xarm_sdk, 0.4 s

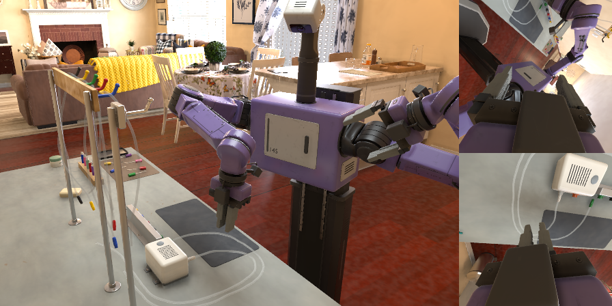R 482 46 164, 7 -11 -99, 11 -99 11, 17. L 290 296 403, 1 -84 -54, 31 -51 80, 94. Base. Camera 1107 625 674, -70 -63 -35, -67 74 0
right.set_servo_cartesian([481.6, 46.3, 163.7, 173.5, -3.4, 7.0])
right.set_gripper_position(152)
left.set_servo_cartesian([289.9, 295.9, 403.4, 124.2, 15.1, 10.6])
left.set_gripper_position(850)
base.move(0.0, 0.0, 0.0)

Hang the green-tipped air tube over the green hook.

right.set_servo_cartesian([487.6, 107.3, 83.7, 179.6, -0.1, -3.3])
left.set_servo_cartesian([289.8, 295.6, 403.5, 124.1, 15.1, 10.5])
base.move(0.1, 0.0, 0.0)
